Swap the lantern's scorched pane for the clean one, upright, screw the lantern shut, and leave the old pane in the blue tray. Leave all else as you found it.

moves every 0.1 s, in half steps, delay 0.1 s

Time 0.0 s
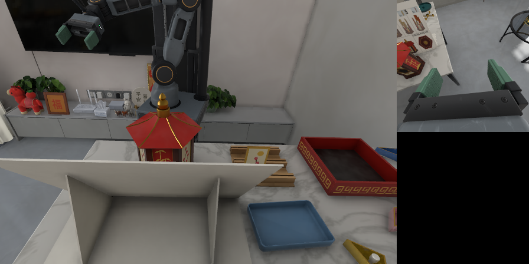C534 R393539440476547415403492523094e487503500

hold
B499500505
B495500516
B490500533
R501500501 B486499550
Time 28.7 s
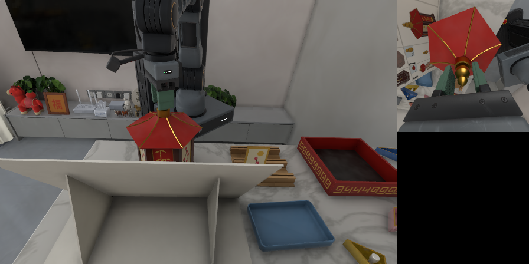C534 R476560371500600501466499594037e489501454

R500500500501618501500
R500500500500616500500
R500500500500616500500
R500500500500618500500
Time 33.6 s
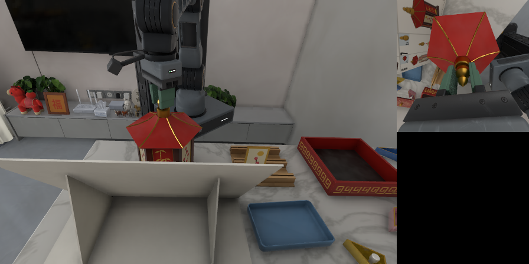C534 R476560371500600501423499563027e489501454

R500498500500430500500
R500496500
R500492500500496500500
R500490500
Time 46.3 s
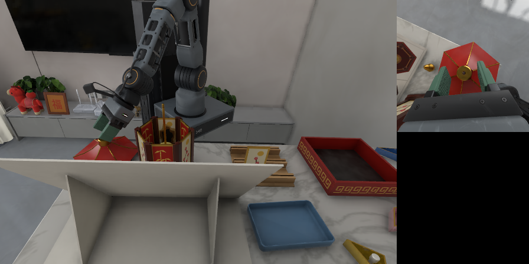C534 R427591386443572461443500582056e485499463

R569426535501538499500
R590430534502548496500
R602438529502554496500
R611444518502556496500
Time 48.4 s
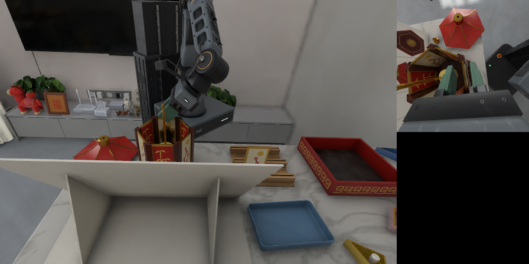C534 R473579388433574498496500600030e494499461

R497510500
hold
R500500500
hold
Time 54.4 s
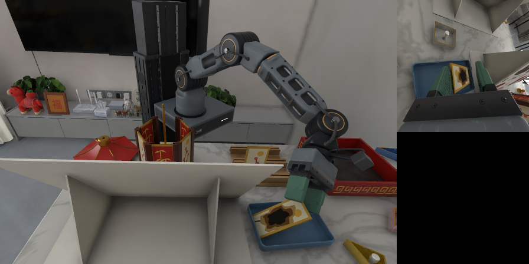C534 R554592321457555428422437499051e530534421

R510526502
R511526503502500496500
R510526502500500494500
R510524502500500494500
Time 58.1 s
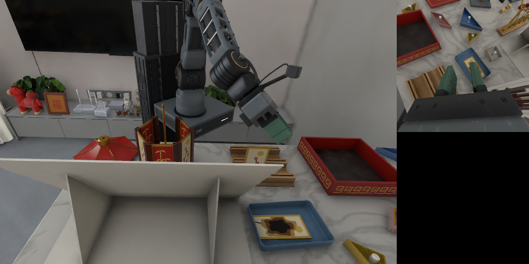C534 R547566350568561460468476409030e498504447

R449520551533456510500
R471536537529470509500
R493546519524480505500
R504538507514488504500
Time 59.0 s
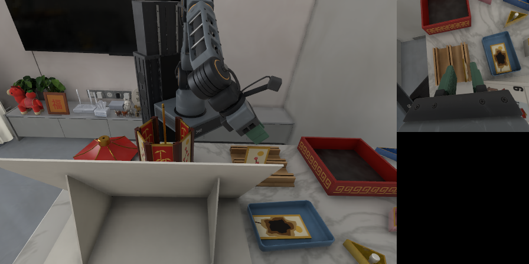C534 R539574360570571500500500400030e496507439

R511532501501502499500
R517546501
R517546501500500500470
R514538501
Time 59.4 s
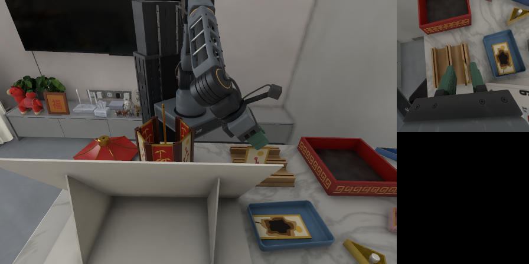C534 R541580360571571500499501400030e496508437

R510526499
R506514500
hold
hold
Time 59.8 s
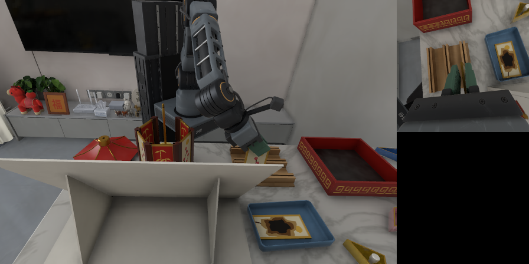C534 R543586360570571500500501400009e498510434

hold
hold
hold
R500486500
R500468500
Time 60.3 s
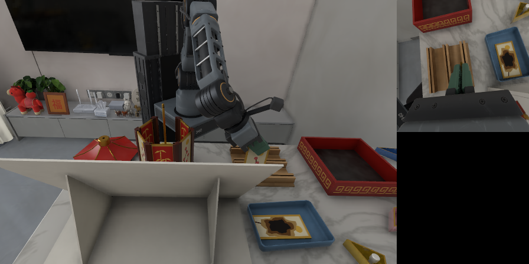C534 R543586360570571500499501400003e498510434

R499444499497502500500
R499426499492506497500
R492404497481526491500
R483390496471550486500
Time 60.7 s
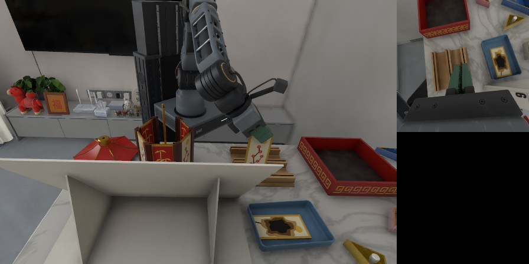C534 R543570360572569490492494401003e496505443

R472392499468570483500
R463406504471584477500
R450420513476590473500
R438430524480590472500
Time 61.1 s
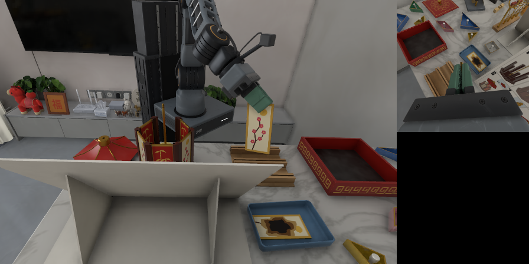C534 R537552360563554444445481419003e494499464

R429442532484590471500
R422450538490590468500
R414460545496590466500
R411468551500590465500
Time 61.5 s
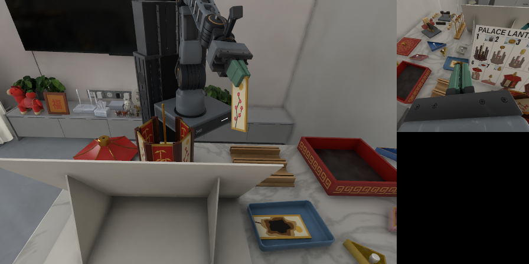C534 R521540367525536410405492471003e489499489

R410478552508590464500
R410482552510590464500
R411490548517590465500
R413494544522590467500
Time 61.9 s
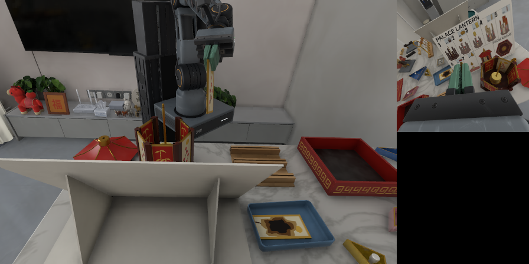C534 R500535379470544415411519542003e482502499

R419500538527590470500
R422504533530590473500
R419508524532588476500
R418516517532584479500
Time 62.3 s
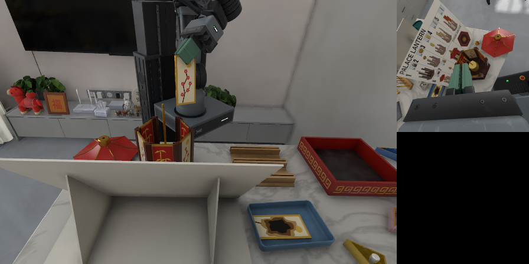C534 R483536387439567457458519589003e488499489

R427530506530568486500
R444540497529550493500
R465540494520528498500
R485534495510512499500
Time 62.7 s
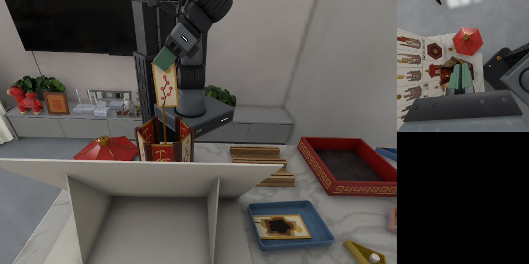C534 R471542388435575494494503600003e492498477

R497524500503502500500
R500516500
R501508499
hold
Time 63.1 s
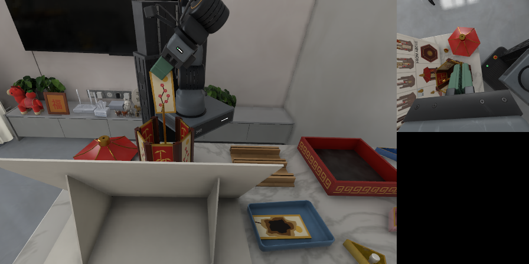C534 R470547388434575497497500600003e492498473

hold
R499500499
R499502499
R500508497501500499500
R503514497
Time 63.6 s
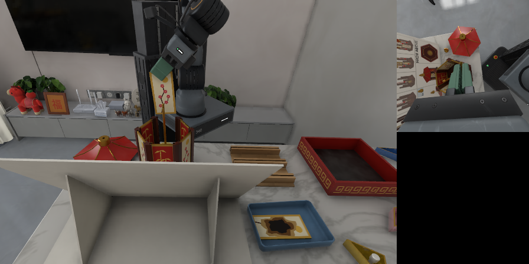C534 R470547387435576497496501600003e492498472

R503514497503498500500
R501510499
R497506500500500500500
R497506500
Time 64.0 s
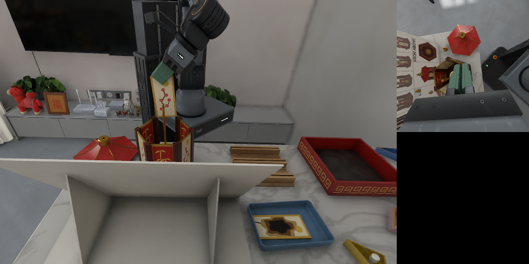C534 R471550387435576498496499600003e493498471

R497504500
hold
R500504500500500503500
R504504499500500506500
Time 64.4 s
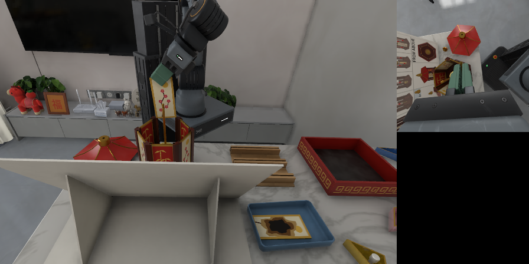C534 R470550387435576498496499600003e493498471

R506506500500500508500
R506508500498500507500
R506510500500500506500
R504510499500500506500
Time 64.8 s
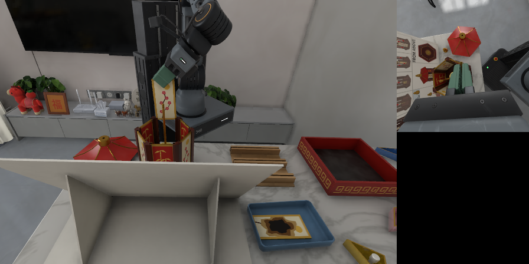C534 R472552387432573498496500600003e493498471

hold
hold
R500500500
hold
R500504500
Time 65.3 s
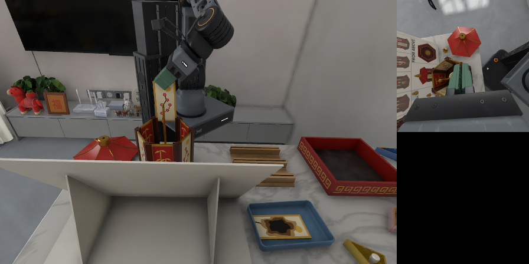C534 R472553387430571498496499600003e493498470

R500524500
R501548499
R501560499
R500562500
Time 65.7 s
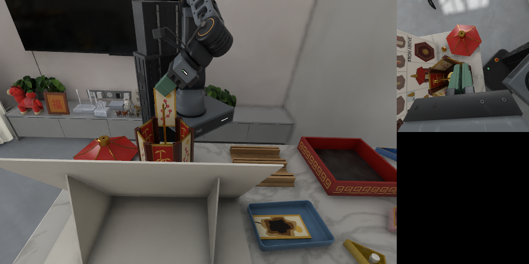C534 R472561387430571498496499600003e493498468

R500562500
R500562500
R500560500
R500554500
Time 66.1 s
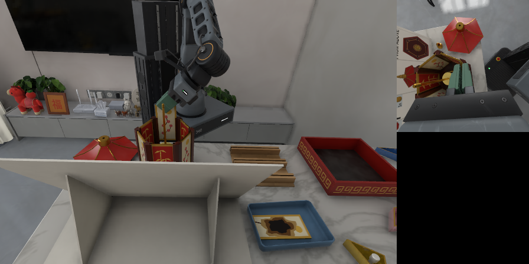C534 R472572387430571498496499600003e494499464

R500544500
R500532500
R500520500
R500514500
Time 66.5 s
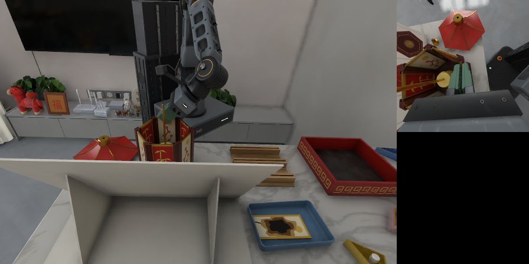C534 R472581387430571498496500600003e495500460

hold
hold
R500502500501500501523
hold
hold
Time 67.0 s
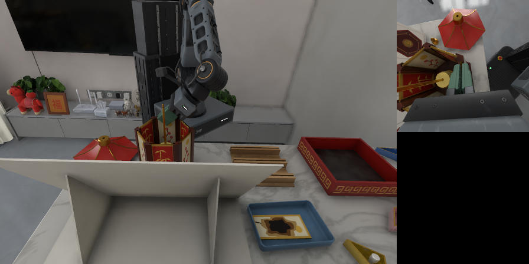C534 R472582387430571498496499600003e495500459

R499502499500500500500
hold
R500502500
hold
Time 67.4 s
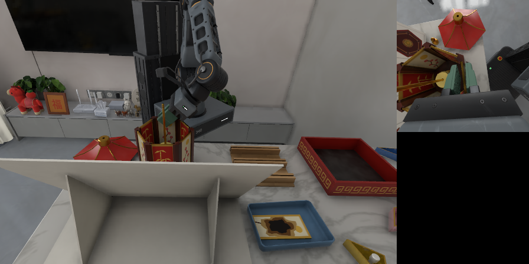C534 R472582387430571498496499600019e495500458

hold
R500498500
R506486500
R511472501
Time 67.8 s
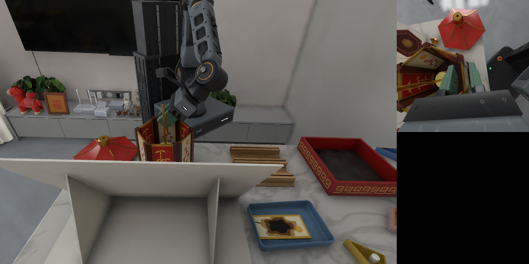C534 R472582387430571498496499600026e495500458

R517454501
R517442504500500500534
R501446513
R476462521
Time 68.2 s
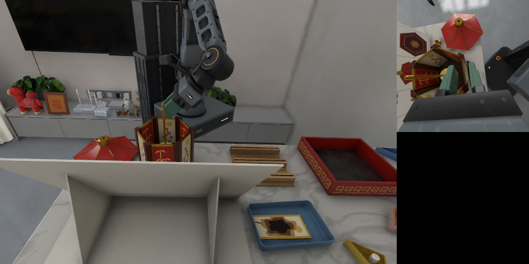C534 R476572388430571497496499600026e495499463

R438482527
R408500526500498500500
R390516518500484500500
R383528508500468500500
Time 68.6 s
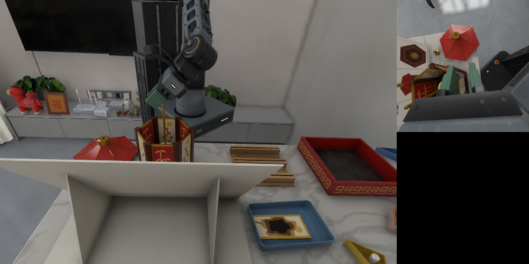C534 R458570393430572495492499600028e492498473

R384536494500454500500
R388542483500448500500
R398552471500446500500
R410560466500450500500
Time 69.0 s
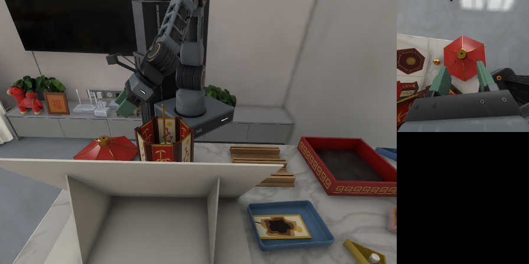C534 R438577391436572475463499593059e492498474

R438558470500466500500
R464548481500482500500
R486528491
hold
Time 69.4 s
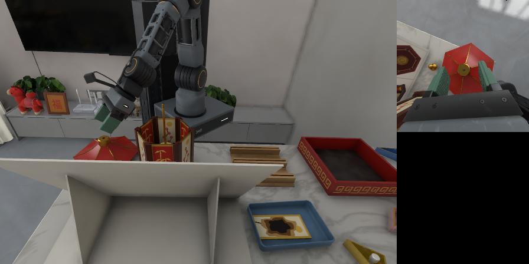C534 R426588386443573462445499583060e486499465

hold
R501500499
R500504497
R496518493
